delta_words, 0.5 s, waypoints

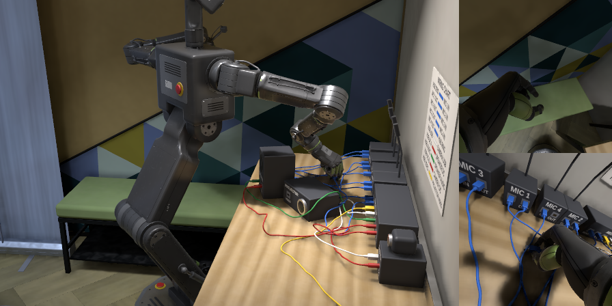R 382 781 1842, 12 98 17, 91 -4 -41, 0, tips 13 46 119, 15 69 126, 7 44 69, -10 40 62, -21 40 55. L -9 502 2404, 50 83 -23, -8 -22 -97, 10, tips 15 -29 124, 15 -64 125, 6 -44 74, -10 -41 66, -21 -39 60. Base. Camera 794, 0 35 94, 100 0 0

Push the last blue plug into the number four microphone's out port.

R left 1 tipaway 0t506515494i508456480m500500494r500500496l500501496 L right 0 tipaway 0 close 1t500500500i500500500m500500500r500501500l500500500 B500500500
